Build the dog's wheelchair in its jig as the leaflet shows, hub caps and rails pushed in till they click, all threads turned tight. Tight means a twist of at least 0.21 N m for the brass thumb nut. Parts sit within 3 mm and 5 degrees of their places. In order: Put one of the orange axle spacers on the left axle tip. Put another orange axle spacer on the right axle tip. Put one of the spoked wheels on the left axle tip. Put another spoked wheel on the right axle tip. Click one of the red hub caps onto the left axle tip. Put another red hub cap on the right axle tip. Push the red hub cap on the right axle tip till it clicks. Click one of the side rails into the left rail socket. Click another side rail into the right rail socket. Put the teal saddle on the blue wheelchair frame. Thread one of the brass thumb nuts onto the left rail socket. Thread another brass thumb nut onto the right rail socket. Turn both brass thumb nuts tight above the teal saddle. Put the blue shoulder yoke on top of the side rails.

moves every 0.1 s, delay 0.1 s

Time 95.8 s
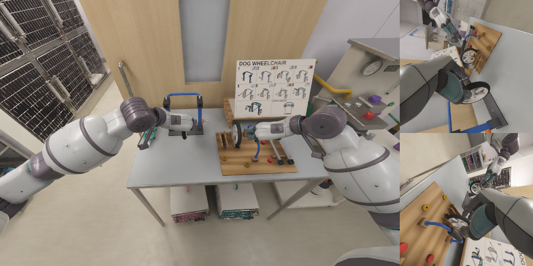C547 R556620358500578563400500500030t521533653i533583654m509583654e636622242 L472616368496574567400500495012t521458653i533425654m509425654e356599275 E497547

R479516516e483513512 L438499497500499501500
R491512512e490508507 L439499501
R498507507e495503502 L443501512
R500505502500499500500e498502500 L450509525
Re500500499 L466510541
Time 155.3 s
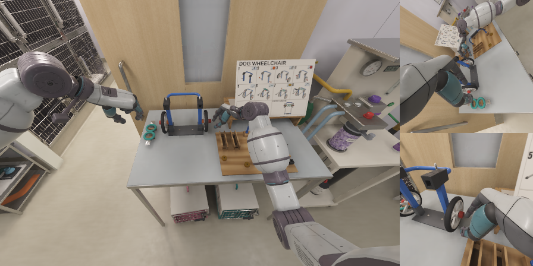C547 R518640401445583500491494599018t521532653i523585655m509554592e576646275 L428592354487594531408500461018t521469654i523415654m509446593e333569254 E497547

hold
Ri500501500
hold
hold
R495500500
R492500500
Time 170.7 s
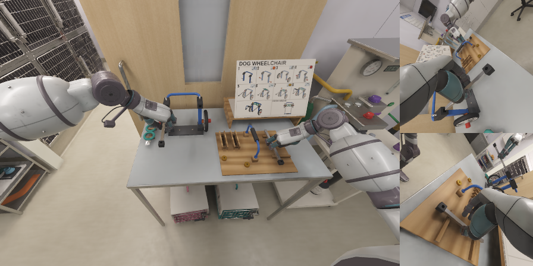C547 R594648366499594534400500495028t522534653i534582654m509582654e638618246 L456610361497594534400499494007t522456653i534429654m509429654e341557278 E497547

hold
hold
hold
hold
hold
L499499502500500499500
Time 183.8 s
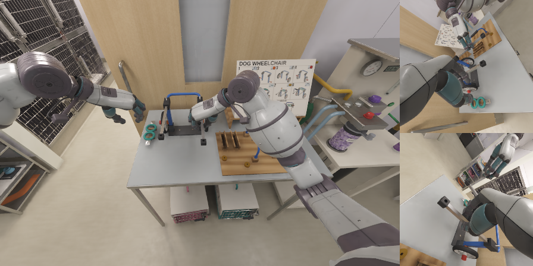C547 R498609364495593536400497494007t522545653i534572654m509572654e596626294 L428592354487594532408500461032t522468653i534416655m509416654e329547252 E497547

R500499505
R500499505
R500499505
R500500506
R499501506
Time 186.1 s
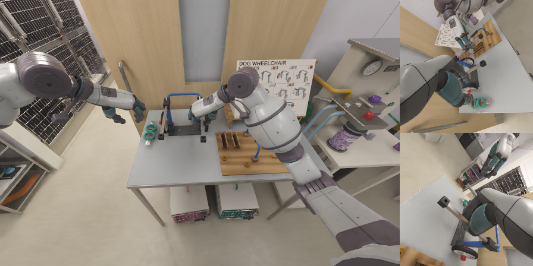C547 R498608366495594533400497493007t522545653i534572654m509572654e595624297 L428592354487594532408500461032t522468653i534416655m509416654e329547252 E497547

R500499502498500500500
R500498502
R500498502499500499500
R500499503499500499500
R500499504
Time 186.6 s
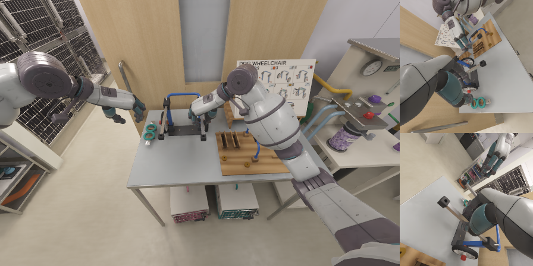C547 R498607367496595531400498493007t522545653i534572654m509572654e594623299 L428592354487594532408500461032t522468653i534416655m509416654e329547252 E497547

R500500505
R500500505
R500500505
R499500504
hold
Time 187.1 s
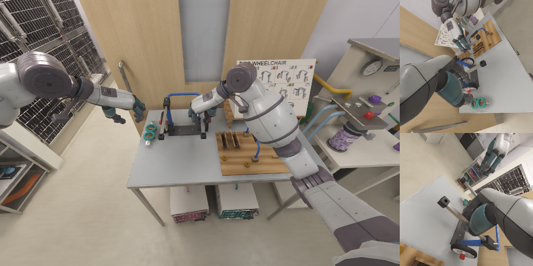C547 R498607370496595530400498493007t522545653i534572654m509572654e593622300 L428592354487594532408500461032t522468653i534416655m509416654e329547252 E497547

R500500501
hold
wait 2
Rt503525490i497488496m499488494
Rt505540481i496480492m498480490
R500500501t507545476i495477490m498477487
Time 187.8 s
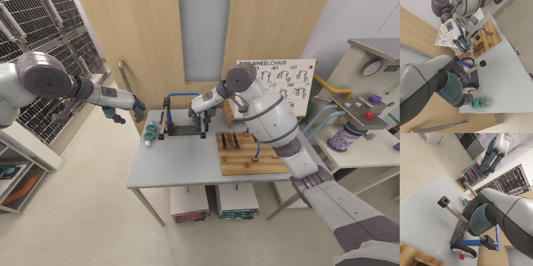C547 R498607370496595530400498493006t522545653i534572654m509572654e593622300 L428592354487594532408500461032t522468653i534416655m509416654e329547252 E497547

R500500504t507545476i496476489
R499500508
R499500509
R499500509t506546475i490479490
R499500509
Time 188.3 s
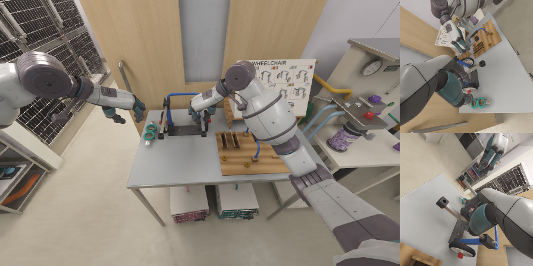C547 R498607373496595530400498493005t523545653i540569654m508571654e592621302 L428592354487594532408500461032t522468653i534416655m509416654e329547252 E497547

R499500510
R500500512i497476489
R500501512
R500501512
hold
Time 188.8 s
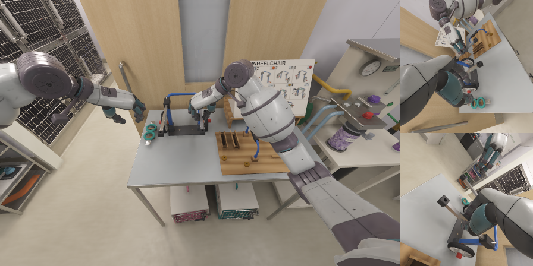C547 R497607376496595530400498492005t524546652i529572654m508571654e591620304 L428592354487594532408501461032t522468653i534416655m509416654e329547253 E497547

hold
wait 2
R500502507
R500502504
R500502502
R500502501
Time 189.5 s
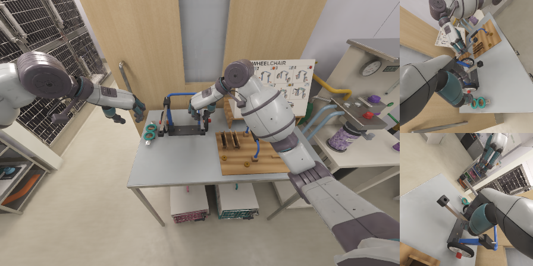C547 R498607376496595530400498492005t525546652i528572654m508571654e592620304 L428592354487594532408501461032t522468653i534416655m509416654e329547253 E497547

hold
R500501502
hold
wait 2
R500502498501501501500
R500504494502501501500
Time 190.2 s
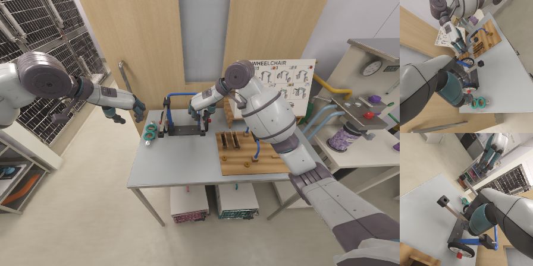C547 R498607375496595530400498492005t524546652i528572654m508571654e592620303 L428592354487594532408501461032t522468653i534416655m509416654e329547252 E497547

R500505492504501500500
R501505492504501500500
R501503494
hold
hold
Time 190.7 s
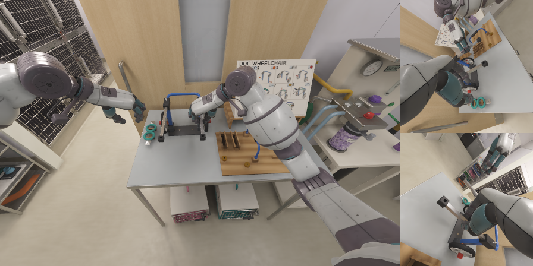C547 R498609371495593535400498492005t523546652i528572654m508571654e595623298 L428592354487594532408501461032t522468653i534416655m509416654e329547252 E497547

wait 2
Lt500501500i500498501m500501500
Lt499511502i498487503m499509495
Lt499527502i495471502m498526473
Lt500537500i492465499m499528453
Lt501534497i493469496m500515452
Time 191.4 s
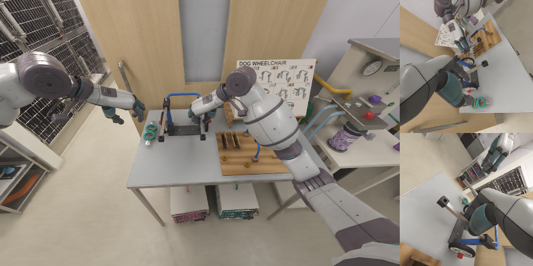C547 R498609371495593535400498492005t523546652i528572654m508571654e595623298 L428592354487594532408500461045t521480655i532401658m508428645e329547252 E497547

Li493483495m501504468
hold
Lt500503499m501501494
hold
hold
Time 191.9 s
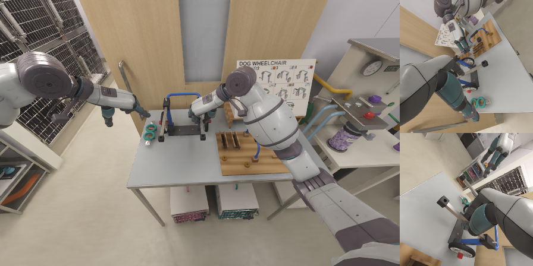C547 R498609371495593535400498492005t523546652i528572654m508571654e595623298 L428592354487594532408501461083t522513652i522375654m509445593e329547252 E497547

hold
hold
Rt507545475m499478488
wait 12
Rt503525490i502487495m500488494 L500500505500498499500t500491501i499504500
Rt500501500i500499500m500499500 L499502510499495499500t500488501i499507500
Rt500499500i499500500m499500500 L499507516498491498500t500486501i500509500
Ri499501500m499500500 L499513519498488497500t500488500i500507499
R500500499500500500500t500500499i499501499m500500499 L497520524498484495500t500489500i500508499
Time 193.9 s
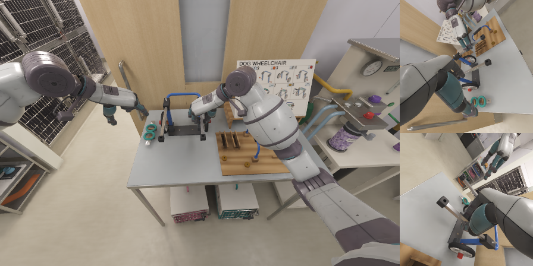C547 R498609371495593535400498493009t524544653i528573654m508573654e595623298 L427594358487595529411501455067t522502653i521384655m509445593e330548255 E497547

Rm500501499 L496526528497480495500t500489500i500509500
Rt500496500i499505500m500505500 L495531531496477494500t500489500i500510500
R500499500t499490500i501510501m501510500 L495534533496476494500t500489500i500510500
R501493498t498488500i504511501m501510500e497500501 L494537533497475494500t500489500i500511500
R501485495t498492500m501506500 L494538532497475494500t499490500i500511500
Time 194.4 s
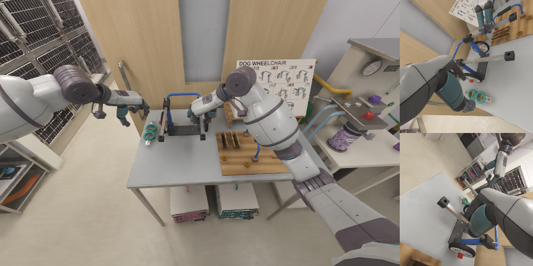C547 R498609371495593535400498493019t523539653i527579654m508578654e595623299 L425608372488598518433505426042t522485653i522398655m509445593e334555264 E497547

R501476491i504502500 L494538531497475494500t500491500i501511500e513518521
R504473488500501500500i503499500 L494540529497474494500t500492500i501511500e514519521
R520477485500503500500 L495541528497474494500t500493500i500505500
R538485482499504500500 L495540528497475495500t500498500i500504500
R553493481499505500500 L496537525497477495500t500498500
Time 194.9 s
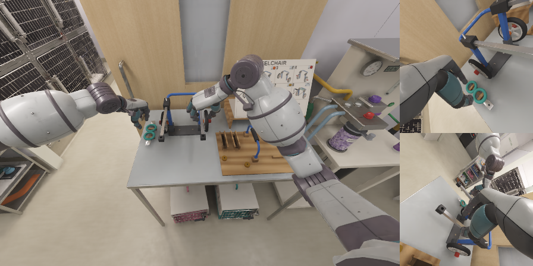C547 R501598366496593536400498494033t521531653i533584655m509584654e597620300 L422628387494600506474504404021t521471653i522414655m509445593e341565275 E497547

R561497482500505500500e544499466 L497533522498480496500i500504500
R564500482500505500500e545499460 L497529516499485497500t500493499i501509498m500500497
R564501481499505499500e545496458 L497525510499491499500t500499500i500499500m499500500
R564501481499505499500e544493456 L498518505500495500500i500497500m500500501
R564500482499505499500e542491453 L500512501m500500502
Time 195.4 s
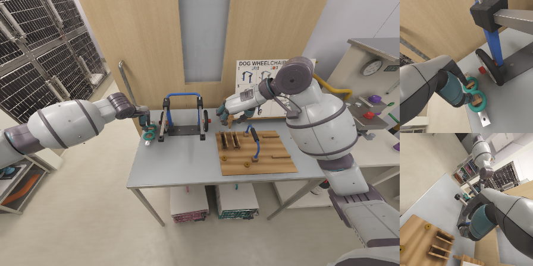C547 R531596356499593536400498503033t521531653i534584655m509584654e619619282 L420645397500600500504500400013t521466653i523420654m509445591e348575282 E497547

R564501482499505499500e539491451 L500507500
R564500483499505499500e534490451
R564502483499505499500e529492450
R564501483499506499500e524493451
R564501482499506499500e518496453
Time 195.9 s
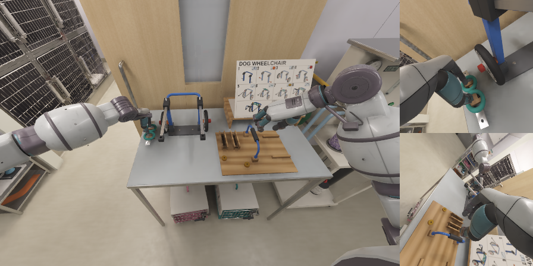C547 R565597348502593535401498512033t521531653i534584655m509584654e637615257 L420648398500600500506500400017t521468653i523416654m509445593e349576283 E497547

R564501482499505499500e513498458
R565501483499505499500e508500462
R565501483499506499500e504502466
R564500484499506498500e502501471
R562502485499505498500e503498474
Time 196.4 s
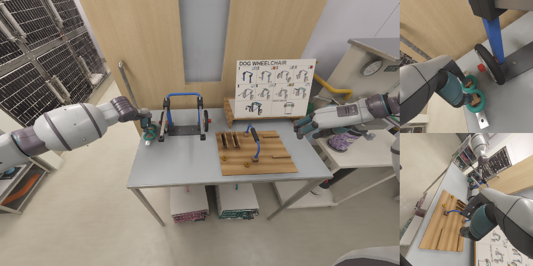C547 R601597337506594534403498522033t521531653i534584655m509584654e643616232 L420648398500600500506500400017t521468653i523416654m509445593e349576283 E497547

R555502488499505499500e511487471
R546502490499504499500e514484474
R534501493499503498500e509489484
R522501496e502498493
R511499499500501499500e501498497
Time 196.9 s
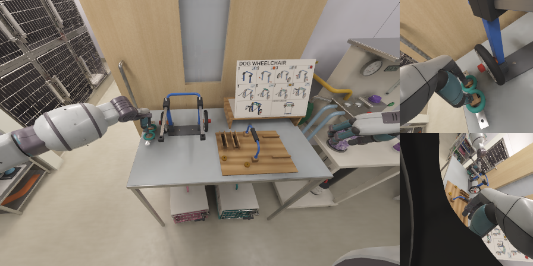C547 R625597332509594533404499529033t521531653i534584655m509584654e646612223 L420648397500600500506500400017t521468653i523416654m509445593e349576283 E497547

hold
hold
hold
hold
hold
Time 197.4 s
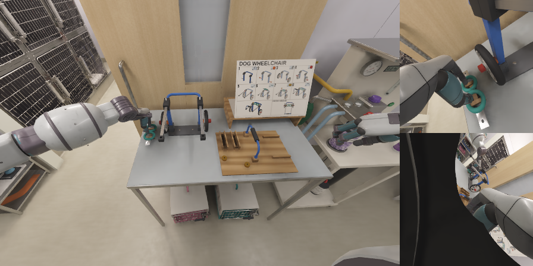C547 R627597331510594533404500529033t521531653i534584655m509584654e647611222 L420648398500600500506500400017t521468653i523416654m509445593e349576283 E497547

L502506500
L503512500
L503515500
R500500500 L502512501
hold
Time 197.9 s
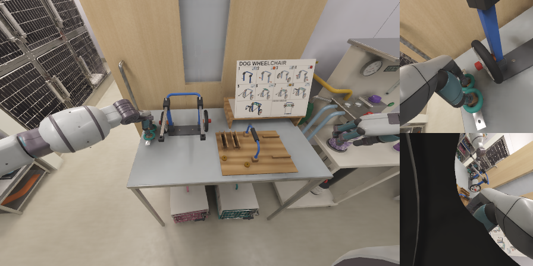C547 R627597331510594533404500529033t521531653i534584655m509584654e647611222 L421653398500600500506500400017t521468653i523416654m509445593e350578283 E497547

hold
L500500500
hold
hold
hold
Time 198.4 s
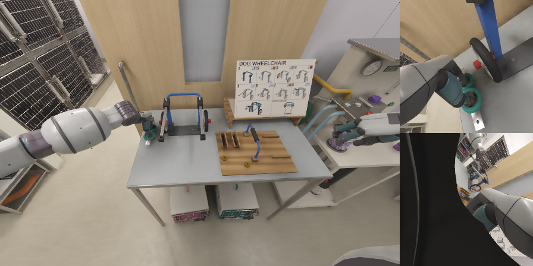C547 R627597331510594533404500529033t521531653i534584655m509584654e647611222 L421654398500600500506500400017t521468653i523416654m509445593e351579283 E497547

Lt500496500i500502500
Lt500492500i500506500
Lt500490500i501509500
Lt500496500i501510500
Lt500500499i500501500
Lt501494498i501504498m500500498
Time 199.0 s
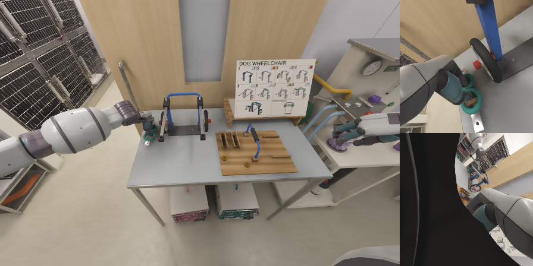C547 R627597331510594533404500529033t521531653i534584655m509584654e647611222 L421654398500600500506500400009t521463654i523422655m509445593e351579283 E497547

Lt502487496i502509496m500501496
Lt502484496i502513496
L500495500t502486496m500500496
L500488500m500500496e498492501
L500479503500501500500m500500496e497488502
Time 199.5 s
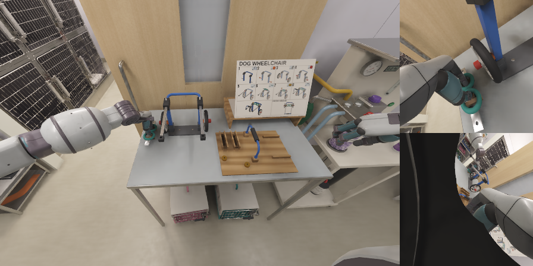C547 R627597331510594533404500529033t521531653i534584655m509584654e647611222 L421653398500600500506500400006t521461653i524422654m509446588e351579283 E497547

L500472507500503500500m500500496e498486504
L499465516500506500500m500500496e500485508
L498457526500510500500e503481513
L498453534500514500500m500500496e506479518
L499450537500516500500e509479520
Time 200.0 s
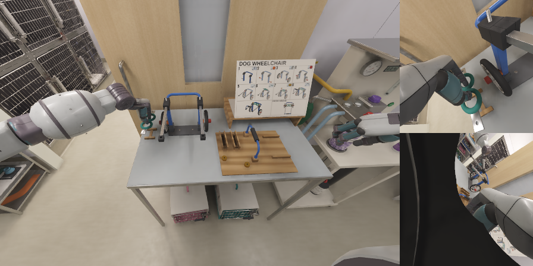C547 R627597331510594533404500529033t521531653i534584655m509584654e647611222 L420635406500600500495500400006t521461652i524422654m509446582e351571287 E497547

L504448534500518500500e512479521
L511444529501522500500m500498498e513479522
L521446520502527500500e514481521
L530453507501531500500
L539455496501533500500
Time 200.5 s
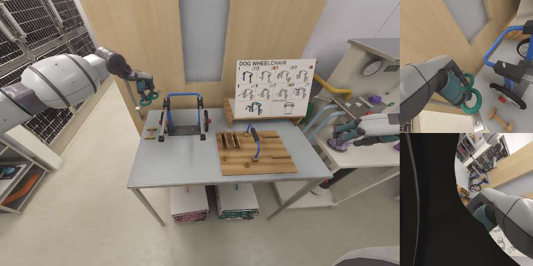C547 R627597331510594533404500529033t521531653i534584655m509584654e647611222 L426609420500600501456501410007t521461652i524422654m509444578e357560298 E497547

L545461487501534500500
L548469481501535501500
L549471478500535501500e522493520
L551477479500534501500e527494523
L554489481499533501500e532499525
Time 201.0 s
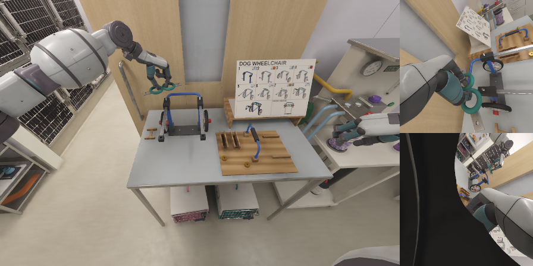C547 R627597331510594533404500529033t521531653i534584655m509584654e647611222 L450590413500600504412502452007t521461652i524422654m509444578e366556308 E497547

L552504485499529501500e535505525
L545512490499523501500e532507521
L531514494500516500500
L516517496499508500500
L505513498499503500500
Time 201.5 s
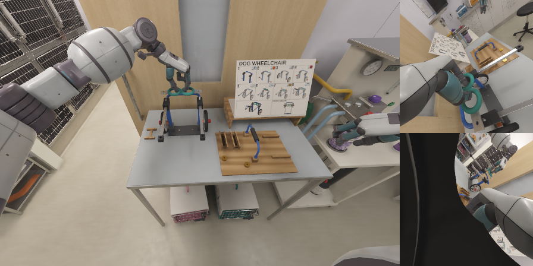C547 R627598331510594533404500529033t521531653i534584655m509584654e646611222 L472593407500600503400500492007t521460652i524422654m509444578e381558318 E497547

hold
hold
hold
hold
hold
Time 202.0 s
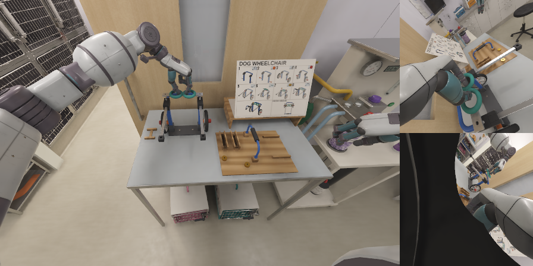C547 R627597331510594533404500529033t521531653i534584655m509584654e647611222 L473595407500600503400500494007t521460652i524422654m509444578e383560319 E497547

hold
hold
L500504499500498500500
L500507499500496500500
L500506499
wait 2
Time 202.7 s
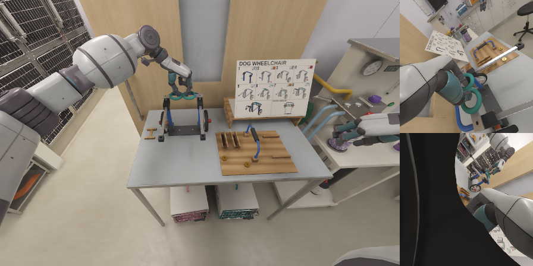C547 R627597331510594533404500529033t521531653i534584655m509584654e647611222 L473597406500600503400500490007t521460652i524422654m509444578e382561318 E497547

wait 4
L500501500
L500502499
L500503499
L500504500
L500505500
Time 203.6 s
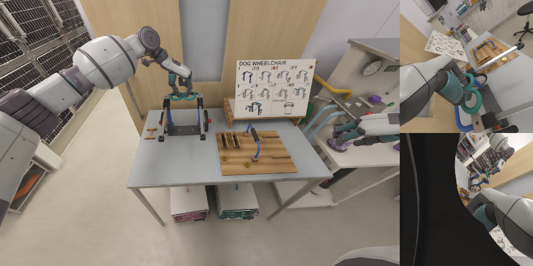C547 R627597331510594533404500529033t521531653i534584655m509584654e647611222 L473598406500600503400500490007t521460652i524422654m509444578e382561318 E497547

L500506500
L500505500
L500505500
L500505500
L500505500
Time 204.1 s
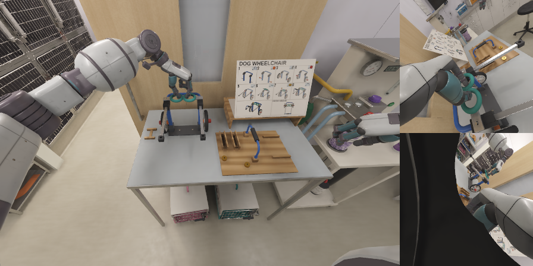C547 R627597331510594533404500529033t521531653i534584655m509584654e647611222 L473601406500600503400500490007t521460652i524422654m509444578e382562318 E497547

L500503500
hold
L500500500
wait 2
Lt501494498i501507498
Lt501500500i500501500
Lt500501500i500499500
hold
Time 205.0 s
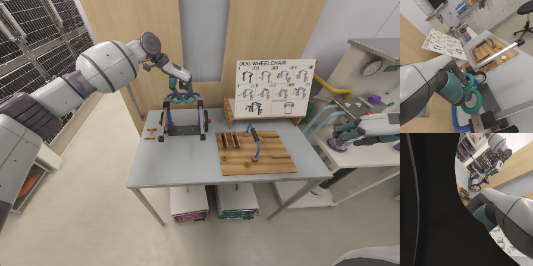C547 R627597331510594533404500529033t521531653i534584655m509584654e647611222 L473602406500600503400500490010t521463653i523421655m509444578e382563318 E497547

Lt500501500i500499500
Li500499500
Lt500505500i499495500m500500501
Lt500508500i499493500m500501506
Li499495500m500502509
Lm500502509
Lm500500507
Lm500500506
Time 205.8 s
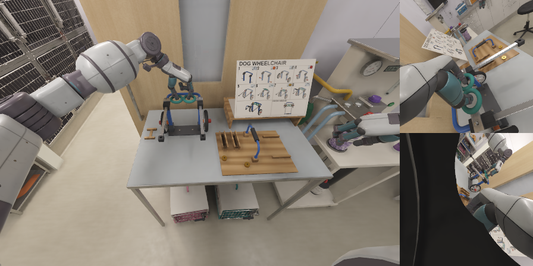C547 R627597331510594533404500529033t521531653i534584655m509584654e647611222 L473602406500600503400500490020t521471653i522414655m509446587e382563318 E497547

L500496500m500500503
L500489500t500500501m500500502
L501480498500498500500e496488500
L504473494500494500500e493485498
L514479485500490499500e491489496
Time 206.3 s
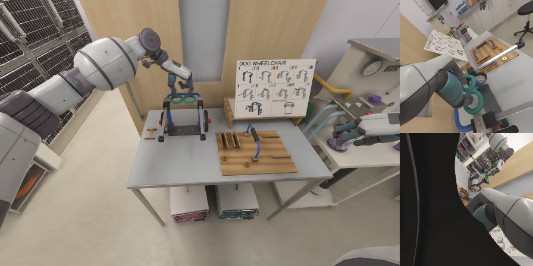C547 R627597331510594533404500529033t521531653i534584655m509584654e647611222 L473598406500600503401500489021t521471653i522414655m509446592e381561318 E497547

L531494475499486499500
L543509467499483499500
L549513465499482498500
L550511465499482498500
L550512464499482498500
